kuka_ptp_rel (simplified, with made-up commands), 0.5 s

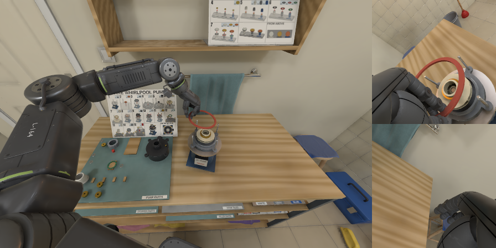R joints 26 108 -4 119 99 -68 29, 419 -385 383, 0 0 -100, 100 0 0, 81, tips 13 -10 103, 18 89 104, 3 90 105, -11 90 102, -24 88 86. L joints 104 46 -95 95 112 -66 -24, 528 135 291, -3 10 -99, -33 94 11, 3, tips 13 -29 105, 21 -44 106, 6 -46 106, -8 -36 48, -18 -34 44. Torso joints 715. Base. Head 18 42. Camera 133 24 612, 71 23 -67, 31 -95 0

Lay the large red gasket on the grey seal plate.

R: PTP_REL {A1 0.34, A2 -0.09, A3 -0.41, A4 0.08, A5 -0.11, A6 0.04, A7 -0.02}
L: PTP_REL {A1 -2.09, A2 -0.44, A3 -1.67, A4 1.91, A5 -2.53, A6 3.73, A7 1.12}
L: GRIP(0.0)
